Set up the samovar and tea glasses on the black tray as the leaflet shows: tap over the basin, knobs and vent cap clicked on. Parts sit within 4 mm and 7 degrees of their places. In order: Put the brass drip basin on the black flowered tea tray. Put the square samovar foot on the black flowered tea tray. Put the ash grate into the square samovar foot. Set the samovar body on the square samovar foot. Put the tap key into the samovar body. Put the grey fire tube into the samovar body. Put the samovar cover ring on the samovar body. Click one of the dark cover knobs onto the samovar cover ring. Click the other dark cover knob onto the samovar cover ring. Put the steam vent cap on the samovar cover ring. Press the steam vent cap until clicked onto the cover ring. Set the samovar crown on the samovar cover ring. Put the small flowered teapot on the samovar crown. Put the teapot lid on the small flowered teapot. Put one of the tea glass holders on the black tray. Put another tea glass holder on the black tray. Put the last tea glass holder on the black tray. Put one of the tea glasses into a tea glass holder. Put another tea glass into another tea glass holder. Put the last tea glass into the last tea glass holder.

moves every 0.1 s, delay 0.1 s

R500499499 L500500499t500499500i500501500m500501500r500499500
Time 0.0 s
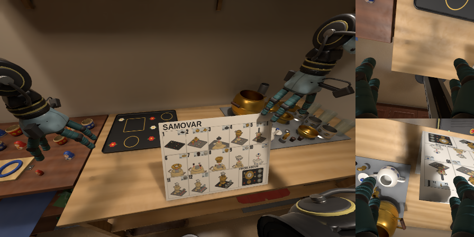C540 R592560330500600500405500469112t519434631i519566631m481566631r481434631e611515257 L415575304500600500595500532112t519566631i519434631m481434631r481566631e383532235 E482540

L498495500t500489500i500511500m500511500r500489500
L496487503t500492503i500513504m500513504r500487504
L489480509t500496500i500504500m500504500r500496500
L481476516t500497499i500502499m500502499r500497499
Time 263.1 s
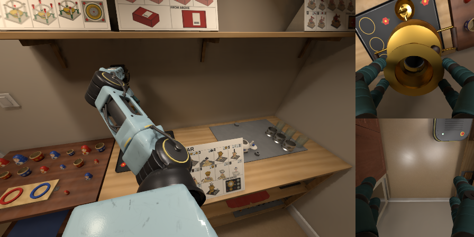C536 R595561124500600500479500598112t519434631i519566631m481566631r481434631e520516112 L426594404501600500401501514081t519548631i519451631m481450632r481546631e448535331 E578536

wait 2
L500502500501500500500
L501505500
L501508499
L501510499
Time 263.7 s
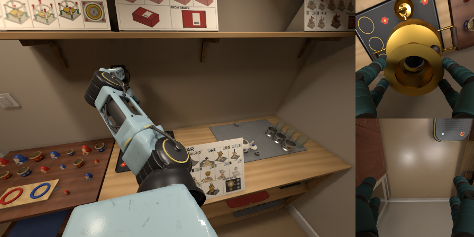C536 R595561124500600500479500598112t519434631i519566631m481566631r481434631e520516113 L426595404500600501401500514081t519548631i519451631m481450632r481546631e448535331 E578536

L500511499
L500512499
L500512499
L501510499
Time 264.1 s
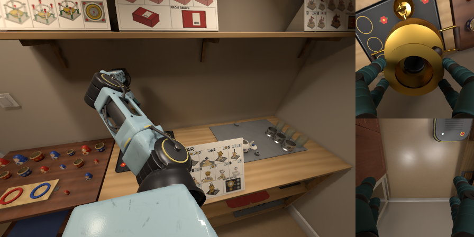C536 R595561124500600500479500598112t519434631i519566631m481566631r481434631e520516113 L426599404500600501401500514081t519548631i519451631m481450632r481546631e447536331 E578536

L501506499
hold
hold
hold
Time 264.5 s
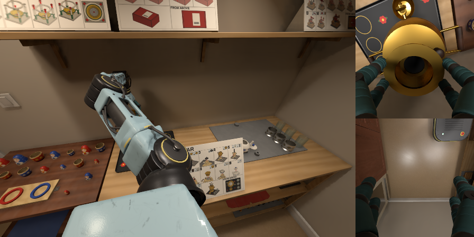C536 R595561124500600500479500598112t519434631i519566631m481566631r481434631e520516113 L426601404500600501401500514081t519548631i519451631m481450632r481547631e447537331 E578536

hold
L500502500t500495500i500509500m500508500r500494500
Lt500499500i500500501m500499500r500499500
Lt500502500i500498500m500498500r500502500
Lt500504500i500496500m500496500r500504500
Lt500512500i500490500m500490500r500512500
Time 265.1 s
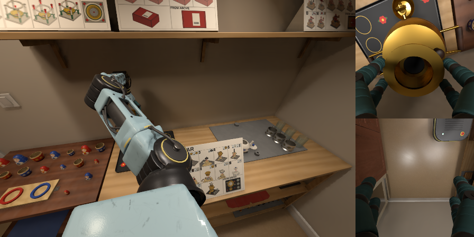C536 R595561124500600500479500598112t519434631i519566631m481566631r481434631e520516113 L426602404500600501401500514084t519549631i519449631m481448631r481548631e447537331 E578536

Lt500512500i500489500m500487500r500514500
Lt500508500i500493500m500493500r500510500
Lm500499500r500504500
L500493499
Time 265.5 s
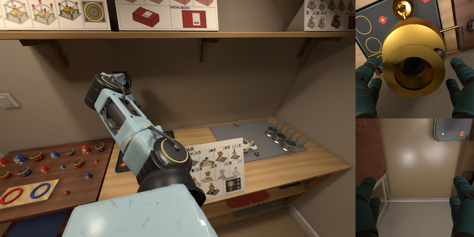C536 R595561124500600500479500598112t519434631i519566631m481566631r481434631e520516113 L427602404500600501401500514106t519561631i519439631m481437632r481561631e447537331 E578536

L500483500r500499500
L503477500500503500500
L509478499499510500500
L519484499498516501500
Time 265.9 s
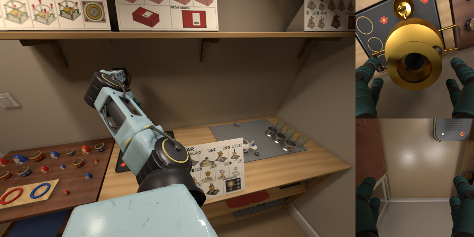C536 R595561124500600500479500598112t519434631i519566631m481566631r481434631e520516113 L427597404500600501401500516106t519561631i519439631m481440632r481560631e447535331 E578536

L532491499498519501500
L544497498498521501500
L553501498497521501500
L557505497497522501500
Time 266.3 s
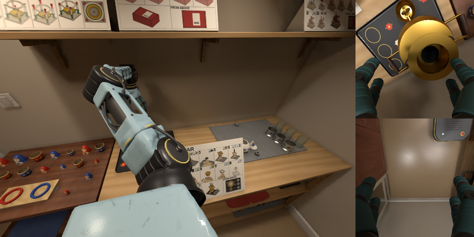C536 R595561124500600500479500598112t519434631i519566631m481566631r481434631e520516113 L436594404499600499406499534106t519561631i519439631m481440632r481560631e449531330 E578536

L558509496497522501500e506495503
L555514495498522500500t499503500i500497500m500496500r500504500
L551519494498521500500
L547525493498521501500
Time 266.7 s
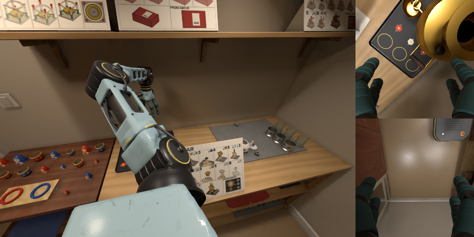C536 R595561124500600500479500598112t519434631i519566631m481566631r481434631e520516113 L457597403496600496420499560108t519563631i519438631m481438632r481562631e451528330 E578536

L544532492498521501500
L542538492498522501500
L541543492498522502500
L539547492498521502500
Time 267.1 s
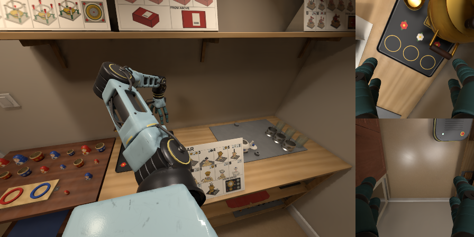C536 R595561124500600500479500598112t519434631i519566631m481566631r481434631e520516113 L472609401493600495438500578112t518564631i519436631m481436632r481564631e454529334 E578536

L537550492499521502500
L534552493499521502500e516521518
L530552493499521502500e517523518
L524549494499521502500e517523516
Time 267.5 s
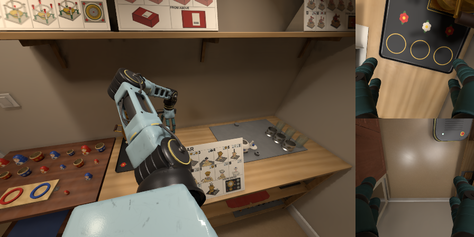C536 R595561124500600500479500598112t519434631i519566631m481566631r481434631e520516113 L485626399489599495460500591112t518564631i519436631m481436632r481564631e459535340 E578536

L517545496500520502500
L510535497500516501500
L505520498
L501508499501504500500
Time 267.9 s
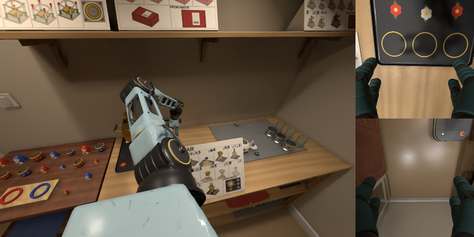C536 R595561124500600500479500598112t519434631i519566631m481566631r481434631e520516112 L490639397485599496479500598112t518564631i519436631m481436632r481564631e465542345 E578536

hold
hold
L500499499500500500500
hold
hold
